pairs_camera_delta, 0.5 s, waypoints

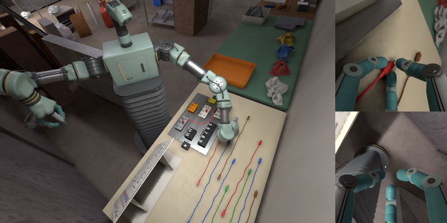R -481 46 674, 11 59 80, -90 -28 32, 23, tips 0 -20 147, 17 9 146, -17 9 146. L 463 82 1041, 58 -20 79, 28 -86 -42, 16, tips 0 17 147, 16 -6 147, -13 -7 146. Base. Camera 947, -10 -59 -80

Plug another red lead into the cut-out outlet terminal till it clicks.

R: position x=+2 y=+0 z=-1 rotation rx=+0.1 ry=-0.1 rz=+0.0 grip=+1 thumb thumb_x=+0 thumb_y=+0 thumb_z=+0 index index_x=+0 index_y=+0 index_z=+0 middle middle_x=+0 middle_y=+0 middle_z=+0 | L: position x=+3 y=+3 z=+3 rotation rx=-0.1 ry=+0.2 rz=+0.2 grip=-16 thumb thumb_x=+0 thumb_y=-2 thumb_z=+0 index index_x=-16 index_y=+4 index_z=-7 middle middle_x=+15 middle_y=+6 middle_z=-8 | base forward=+0 left=+0 turn_left=+0.0
